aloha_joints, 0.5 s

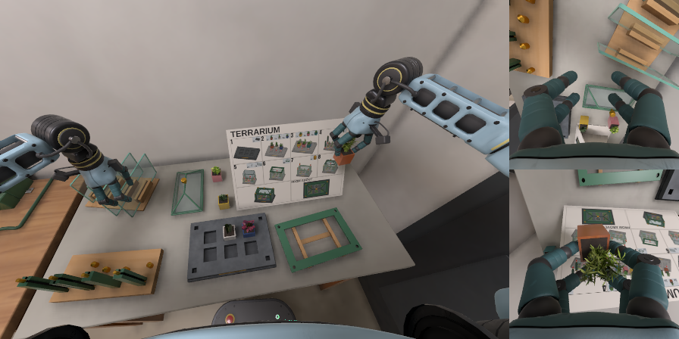R joints 87 58 -80 91 -87 89 112, 528 -291 244, 7 13 -99, -18 98 12, 33, tips 19 -26 130, 19 24 130, -19 8 126, -19 -7 126. L joints 68 76 -72 105 -96 88 44, 444 378 170, 0 0 -100, 96 28 0, 46, tips 19 31 132, 19 -31 131, -19 -30 131, -19 30 131. Torso joints 762. Base. Head -3 51. Camera 130 -3 637, 63 -3 -77, -5 -100 0
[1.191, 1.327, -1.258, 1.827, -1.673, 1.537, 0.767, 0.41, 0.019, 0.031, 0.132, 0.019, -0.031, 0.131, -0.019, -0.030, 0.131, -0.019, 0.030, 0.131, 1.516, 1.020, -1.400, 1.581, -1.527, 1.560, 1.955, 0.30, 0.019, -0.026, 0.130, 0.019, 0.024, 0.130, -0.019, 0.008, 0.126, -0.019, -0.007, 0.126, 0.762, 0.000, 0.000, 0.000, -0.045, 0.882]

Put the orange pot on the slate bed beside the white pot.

[1.191, 1.327, -1.258, 1.828, -1.673, 1.537, 0.767, 0.41, 0.019, 0.032, 0.132, 0.019, -0.031, 0.131, -0.019, -0.030, 0.131, -0.019, 0.030, 0.131, 1.496, 0.829, -1.410, 1.782, -1.517, 1.588, 1.914, 0.16, 0.019, -0.015, 0.127, 0.019, 0.006, 0.125, -0.019, 0.007, 0.126, -0.019, -0.007, 0.125, 0.762, 0.000, 0.000, 0.000, -0.045, 0.882]
